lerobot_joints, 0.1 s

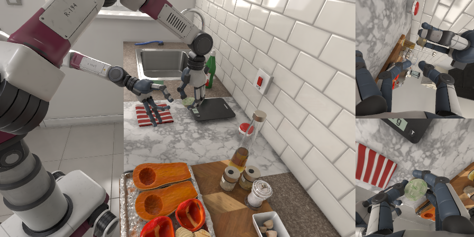R joints 126 -11 -36 85 -142 59 -126, 551 -368 1058, -6 -2 -100, -6 -100 3, 26, tips 0 -21 143, 23 5 145, 0 22 146, -23 14 147. L joints 69 2 89 80 115 7 -33, 485 -306 1062, 10 -98 -18, 26 -15 95, 14, tips 0 17 145, 23 -103 129, 0 -15 146, -23 -103 129. Torso joints 286. Camera -30 -637 1490, 68 37 -63, 54 -84 9
{"right_j1.pos": 125.9, "right_j2.pos": -10.8, "right_j3.pos": -35.6, "right_j4.pos": 85.1, "right_j5.pos": -141.6, "right_j6.pos": 58.5, "right_j7.pos": -125.9, "right_grip.pos": 20, "right_thumb_x.pos": 0.0, "right_thumb_y.pos": -21.1, "right_thumb_z.pos": 143.1, "right_index_x.pos": 23.0, "right_index_y.pos": 4.8, "right_index_z.pos": 144.6, "right_middle_x.pos": 0.0, "right_middle_y.pos": 22.1, "right_middle_z.pos": 145.5, "right_ring_x.pos": -23.0, "right_ring_y.pos": 14.4, "right_ring_z.pos": 146.5, "left_j1.pos": 69.0, "left_j2.pos": 2.4, "left_j3.pos": 89.3, "left_j4.pos": 80.2, "left_j5.pos": 114.9, "left_j6.pos": 7.4, "left_j7.pos": -32.6, "left_grip.pos": 11, "left_thumb_x.pos": 0.0, "left_thumb_y.pos": 17.1, "left_thumb_z.pos": 144.8, "left_index_x.pos": 23.0, "left_index_y.pos": -102.7, "left_index_z.pos": 128.9, "left_middle_x.pos": 0.0, "left_middle_y.pos": -15.1, "left_middle_z.pos": 146.3, "left_ring_x.pos": -23.0, "left_ring_y.pos": -102.7, "left_ring_z.pos": 128.9, "t1.pos": 285.9}

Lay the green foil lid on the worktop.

{"right_j1.pos": 125.8, "right_j2.pos": -10.8, "right_j3.pos": -35.6, "right_j4.pos": 85.1, "right_j5.pos": -141.7, "right_j6.pos": 58.5, "right_j7.pos": -125.9, "right_grip.pos": 8, "right_thumb_x.pos": 0.0, "right_thumb_y.pos": -2.5, "right_thumb_z.pos": 135.7, "right_index_x.pos": 23.0, "right_index_y.pos": 5.4, "right_index_z.pos": 144.8, "right_middle_x.pos": 0.0, "right_middle_y.pos": 5.8, "right_middle_z.pos": 139.6, "right_ring_x.pos": -23.0, "right_ring_y.pos": -5.4, "right_ring_z.pos": 137.6, "left_j1.pos": 68.4, "left_j2.pos": 1.9, "left_j3.pos": 90.2, "left_j4.pos": 79.3, "left_j5.pos": 115.6, "left_j6.pos": 8.4, "left_j7.pos": -33.8, "left_grip.pos": 12, "left_thumb_x.pos": 0.0, "left_thumb_y.pos": 17.5, "left_thumb_z.pos": 144.9, "left_index_x.pos": 23.0, "left_index_y.pos": -102.7, "left_index_z.pos": 129.0, "left_middle_x.pos": 0.0, "left_middle_y.pos": -15.4, "left_middle_z.pos": 146.4, "left_ring_x.pos": -23.0, "left_ring_y.pos": -102.7, "left_ring_z.pos": 129.0, "t1.pos": 285.9}
